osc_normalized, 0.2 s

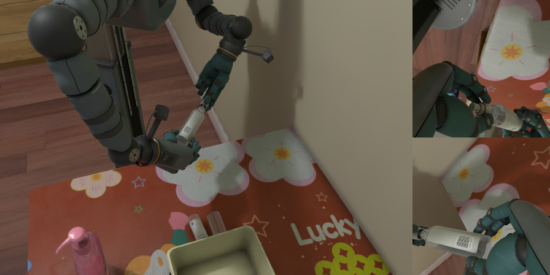R 236 -274 833, -19 88 -44, 87 -6 -50, 27, tips 16 25 124, 23 68 125, 5 66 124, -10 43 56, -22 42 51. L 261 -152 853, -17 -97 -19, 29 -23 93, 13, tips 15 -32 124, 23 -59 125, 5 -62 125, -10 -43 56, -22 -42 51. Camera 454 -851 1490, -18 66 -73, 96 27 0

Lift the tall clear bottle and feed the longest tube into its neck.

[0.000, 0.000, 0.000, 0.000, 0.000, 0.000, 0.73, -0.008, 0.000, 0.000, 0.000, 0.000, 0.000, 0.000, 0.000, 0.000, 0.000, 0.000, 0.000, 0.000, 0.000, 0.000, 0.004, -0.026, -0.008, -0.005, -0.029, -0.014, 1.00, 0.000, 0.000, 0.000, 0.000, 0.000, 0.000, 0.000, 0.000, 0.000, 0.000, 0.000, 0.000, 0.000, 0.000, 0.000]
